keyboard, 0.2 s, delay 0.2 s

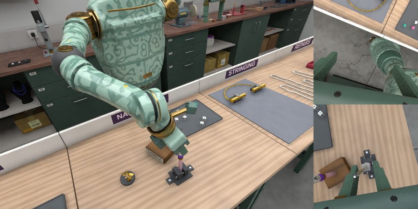R 41 410 340, 36 91 22, 51 0 -86, 29. L 277 170 964, 0 100 0, -78 0 -63, 110. Base. Camera 564, -4 59 81, 100 7 0

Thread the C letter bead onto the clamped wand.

R> d19 r29 w10 e7
